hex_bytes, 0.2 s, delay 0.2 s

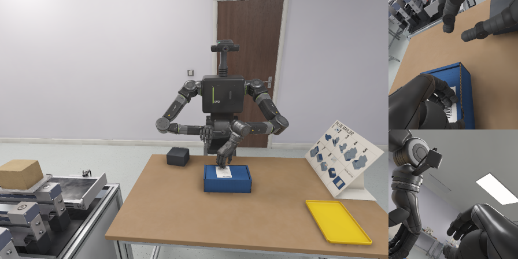R 71 536 1112, -9 41 -91, -4 -91 -40, 16, tips 15 31 125, 21 62 125, 4 62 126, -12 63 122, -28 65 109. L 158 632 1046, 10 99 9, 92 -13 36, 30, tips 15 -24 124, 21 -69 125, 4 -70 125, -13 -70 121, -27 -72 109. Base. Camera 727, -1 37 93, 100 3 0

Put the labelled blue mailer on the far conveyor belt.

7E589C8D59798BD7206A37FF78580180088380080687880080086580180188B8027A68A77B58DE88E5245758008288008007D27FC8007E57FA8007C48038067DE807800800800
